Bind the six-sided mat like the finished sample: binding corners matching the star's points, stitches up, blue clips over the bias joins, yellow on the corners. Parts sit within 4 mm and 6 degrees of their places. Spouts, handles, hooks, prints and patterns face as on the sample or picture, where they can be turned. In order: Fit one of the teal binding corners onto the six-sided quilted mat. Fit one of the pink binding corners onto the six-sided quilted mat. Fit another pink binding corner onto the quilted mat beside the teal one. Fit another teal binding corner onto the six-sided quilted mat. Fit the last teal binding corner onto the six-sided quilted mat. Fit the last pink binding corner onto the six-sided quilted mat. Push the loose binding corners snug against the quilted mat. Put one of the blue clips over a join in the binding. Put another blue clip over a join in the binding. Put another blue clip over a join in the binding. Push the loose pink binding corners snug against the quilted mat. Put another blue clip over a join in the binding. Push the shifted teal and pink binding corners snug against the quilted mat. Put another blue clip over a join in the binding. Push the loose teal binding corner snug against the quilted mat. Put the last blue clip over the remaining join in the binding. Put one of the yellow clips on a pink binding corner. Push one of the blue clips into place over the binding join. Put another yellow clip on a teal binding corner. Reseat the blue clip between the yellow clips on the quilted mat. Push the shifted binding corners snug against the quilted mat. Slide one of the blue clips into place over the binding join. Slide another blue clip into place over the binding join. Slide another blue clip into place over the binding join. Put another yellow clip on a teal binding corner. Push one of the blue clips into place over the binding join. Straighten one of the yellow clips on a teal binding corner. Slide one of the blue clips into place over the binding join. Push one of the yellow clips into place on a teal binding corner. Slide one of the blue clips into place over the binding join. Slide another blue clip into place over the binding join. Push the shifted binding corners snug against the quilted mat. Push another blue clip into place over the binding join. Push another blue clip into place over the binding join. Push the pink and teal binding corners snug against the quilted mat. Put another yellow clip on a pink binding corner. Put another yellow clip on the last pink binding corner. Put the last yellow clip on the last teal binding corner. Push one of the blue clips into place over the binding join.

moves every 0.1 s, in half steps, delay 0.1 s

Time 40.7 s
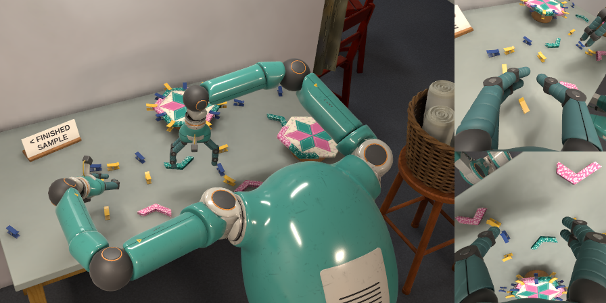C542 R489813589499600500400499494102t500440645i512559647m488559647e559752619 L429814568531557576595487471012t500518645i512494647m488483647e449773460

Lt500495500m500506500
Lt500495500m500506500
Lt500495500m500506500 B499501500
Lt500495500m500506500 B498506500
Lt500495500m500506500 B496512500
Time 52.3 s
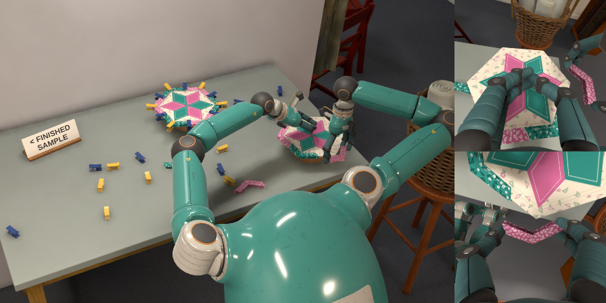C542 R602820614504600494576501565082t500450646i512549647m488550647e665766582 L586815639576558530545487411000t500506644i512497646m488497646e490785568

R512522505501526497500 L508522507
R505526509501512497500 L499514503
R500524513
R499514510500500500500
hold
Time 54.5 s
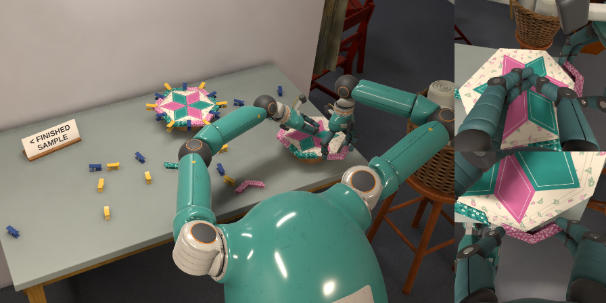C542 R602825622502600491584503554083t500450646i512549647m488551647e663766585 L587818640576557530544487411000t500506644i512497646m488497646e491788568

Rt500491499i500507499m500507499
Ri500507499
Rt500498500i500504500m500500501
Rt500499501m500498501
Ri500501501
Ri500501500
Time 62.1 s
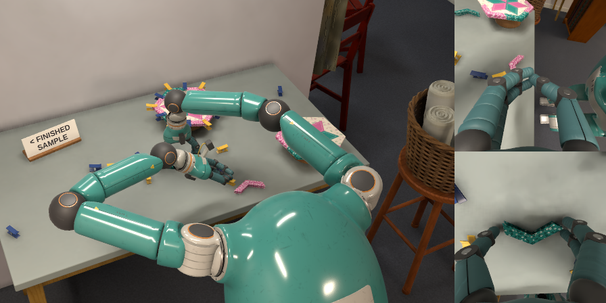C542 R475839619501600501589499546102t500440646i512559647m488559647e546773598 L515813576576557530544487411000t500506645i512498646m488497646e417779506

hold
hold
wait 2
Rt500508500i500492500m500492500
Rt500512500i500488500m500489500
Ri500488500m500489500
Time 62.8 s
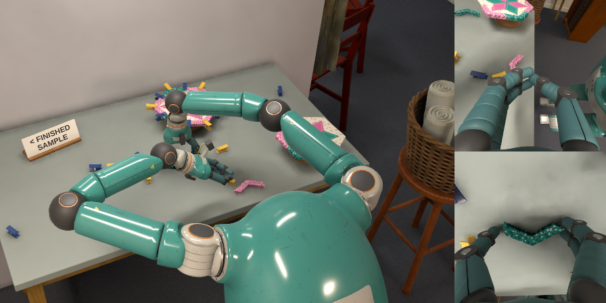C542 R475839619500600501589499546098t500441646i512557647m488557647e547773598 L515813576576557530544487411000t500506645i512498646m488497646e417779506

R502506499t500509500i500495500m500495500
Rt500504500i500496500m500495500
Rt500498500i500498500m500498500
Rt500501501i500495500m500495500
Rt500505501i500493500m500493500
Ri500494500
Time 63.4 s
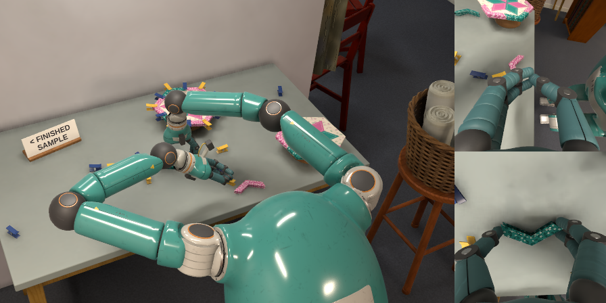C542 R475839619501600501589499546086t500446645i512548646m488549646e546773598 L515813576576557530544487411000t500506645i512498646m488497646e417779506

Rt500511500i500491500m500491500
Rt500511500
Rt500511500m500491500
Ri500491500
R500498500
R500482500
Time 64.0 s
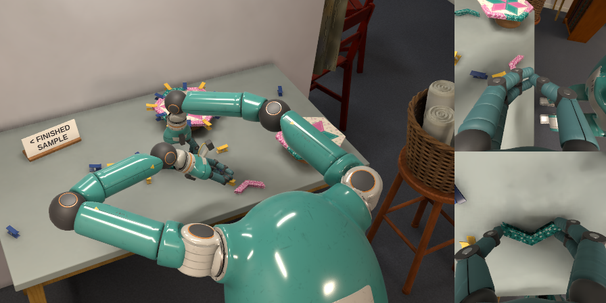C542 R475839619501600501589499546082t500448645i512545646m488548646e546773598 L515813576576557530544487411000t500506645i512498646m488497646e417779506

R510470501500498500500
R527466504500494500500i500494500m500491500
R553470510500490500500e559456534
R583474514500482500500t500509500i500495500
R604474516497476499500t500508500m500492500
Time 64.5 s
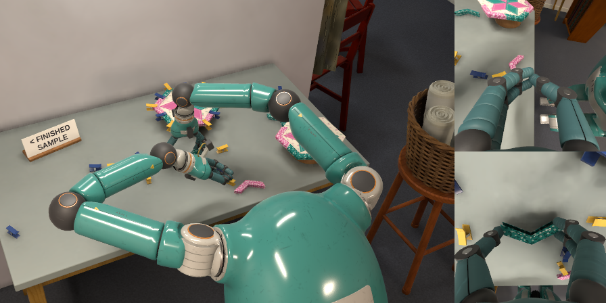C542 R486832621501600502585499553081t500448645i512545647m488548646e558764605 L515813576576557530544487411000t500506645i512498646m488497646e417779506

R617474519497474499500i500496500
R622474520499472498500t500507500 L505498504
R624474519499472498500m500493500e623470525 L512494509
R621474518499472498500e621476514 L526488522
R622476520499472498500i500497500e617484507 L544482540
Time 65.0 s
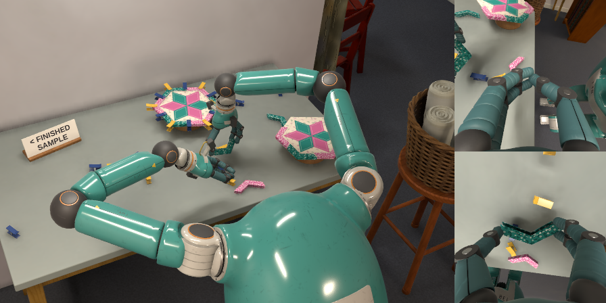C542 R515825625501600501571499571082t500447645i512545647m488548646e585758613 L517812577576557530544487411000t500506645i512498646m488497646e417779508

R625476521499472498500e620490499 L564480559
R625476521497472499500e618494491 L578482572
R624480519497472499500e614502484 L586486579500498500500
R622488520499472498500e612506476 L589490581
R625494521499472498500 L590494583
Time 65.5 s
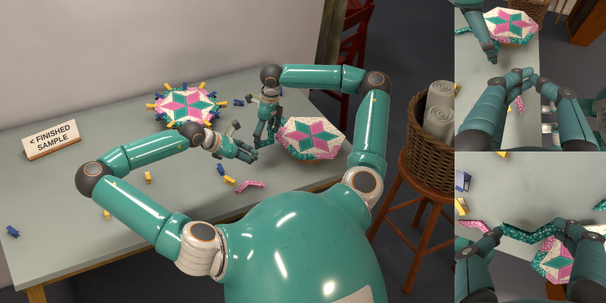C542 R551819631501600501548499588082t500447645i512545647m488548646e623756610 L538808597576558529544487411000t500506645i512498646m488497646e432776536

R627498520499472498500 L590496583e584492589
R627500520499472498500 L590502583e588496579
R622500520499472498500 L589504581e594504572
R622500520499470498500 L589508581e599512565
R625500521500470500500 L588512582e604518557
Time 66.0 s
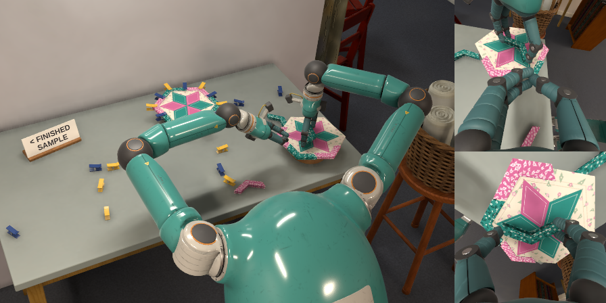C542 R585819637501600501523499597082t500447645i512545647m488548646e649761598 L563808618576558529544486411000t500506645i512498646m488497646e457777558

R625502521500472500500 L587518580e609524550
R618506520499474498500 L586522579e612526539
R597512516499476498500 L573522567
R572522511499482498500 L554524553
R539526509499490498500 L531528533
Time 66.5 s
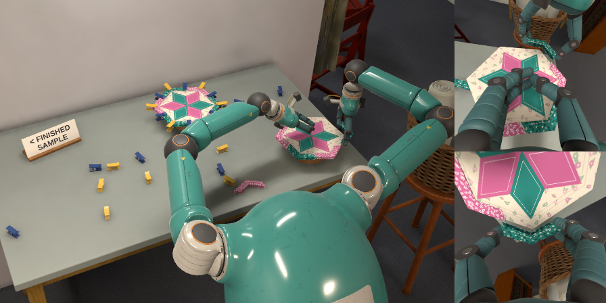C542 R613821641501600501501499600082t500447645i512545647m488548646e663766585 L584814636576558529544486411000t500506645i512498646m488497646e485784567

R507520510 L513526516
R493514508 L501520506
L498510501502500499500
hold
hold
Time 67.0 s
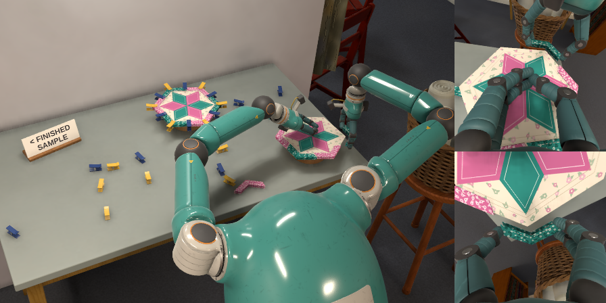C542 R614825643502600500500500600082t500447645i512545647m488548646e663766586 L586818638577557530544487411000t500506645i512498646m488497646e488787568

hold
R494500506499498494500 L502512504
R489500513498498488500 L503524505
R486500512 L502526504
R487500509500500496500 L499518503
R486500508
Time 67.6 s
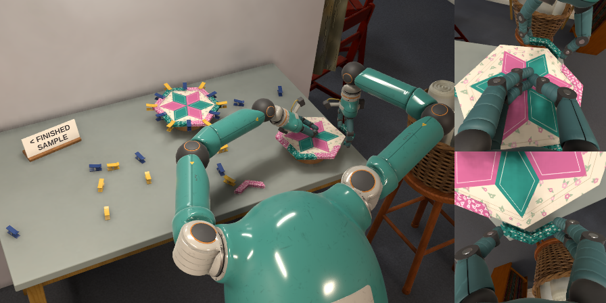C542 R612825645508600499499501600082t500447645i512545647m488548646e659765590 L586821639577556530544487411000t500506645i512498646m488499645e489789568

R482500510 L500512500
R489502508 L500496500
R496500505 L500482500
L502480499
hold
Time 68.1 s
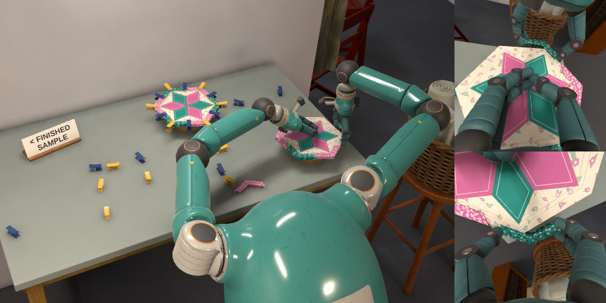C542 R609825646508600500499501600082t500447645i512545647m488548646e657765592 L586819639577557530544487411000t500506645i512498646m488498646e489788568

L500498500
hold
hold
Rt500495500i500507500m500505500
Rt500493499m500506500
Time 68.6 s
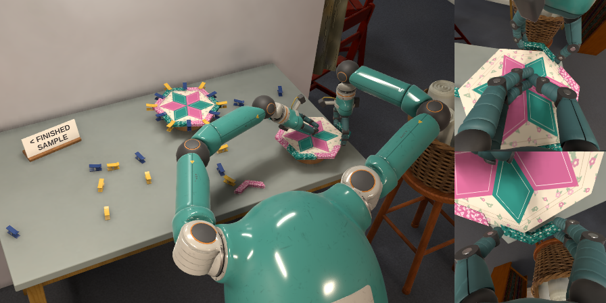C542 R609825646508600500499500600083t500447645i512546647m488548646e657765592 L586818639577557530544487411000t500506645i512498646m488498646e489787568

Rt500491498i500507499m500507499
Rt500493499i500507499
Rt500498501m500499500
Rt500501501i500503500
Rt500501502i500502501m500497501
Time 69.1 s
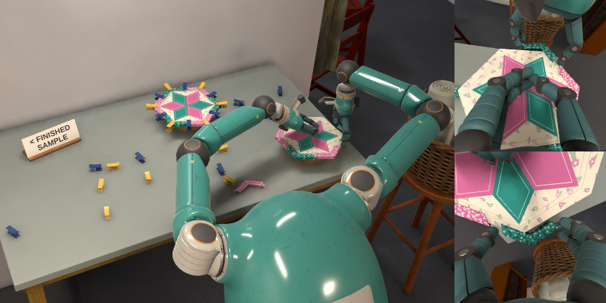C542 R609825646508600500499500600097t500440645i512556646m488552646e657765592 L586818639577557530544487411000t500506645i512498646m488498646e489787568

Rt500500501 Lt500498499
Ri500502500
Rt500497500i500501500
hold
Rt500497500
R501500502500498500500t500499500
R510502506498486501500
R522504511498474501500
R525504512498478501500
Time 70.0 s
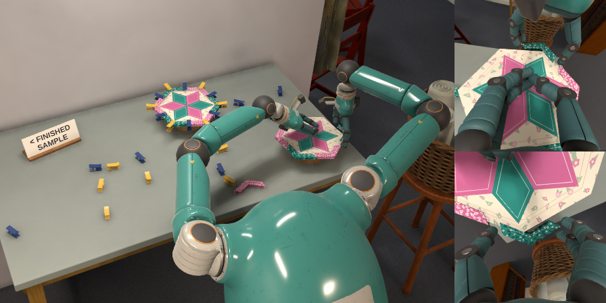C542 R611825647508600499492501600101t500436646i512557647m488551647e657765592 L586818639577557530544487411000t500506644i512498646m488497646e489787568

R522500511
R524500503
R529500491 L498502501
R536500469 L497512499
R536500453 L496522500
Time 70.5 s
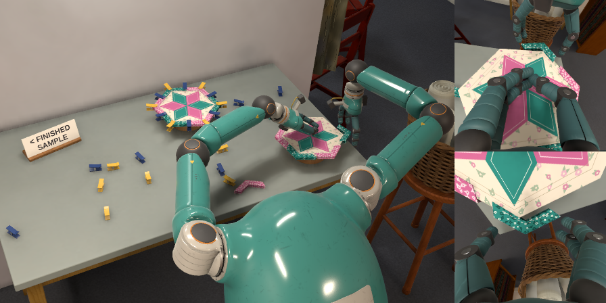C542 R618825647508600500485502599101t500436646i512557647m488551647e661766587 L586819639577557530544487411000t500506644i512498646m488497646e489788568

R530500447 L496522500
R519500451 L498518501
R504500461
R494502472 L500516500499500503500
R490502481e504508495
